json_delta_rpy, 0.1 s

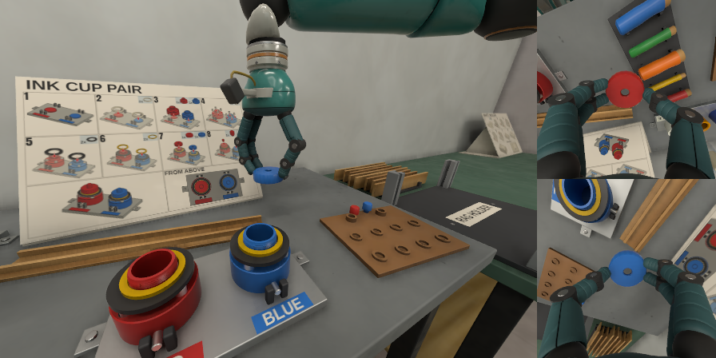R 469 -158 121, 0 -1 -100, 86 51 0, 44, tips 0 -30 145, 12 30 146, -12 31 146. L 393 242 122, 0 0 -100, 32 95 0, 45, tips 0 30 145, 12 -32 146, -12 -31 146. Base. Head -23 20. Camera 190 -37 209, 86 -37 -34, -40 -92 0

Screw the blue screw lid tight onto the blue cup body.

{"right": {"grip": 0.23}, "left": {"grip": 0.24}, "base": {"forward": -8.5, "left": -2.0, "turn_left": 0.9}}
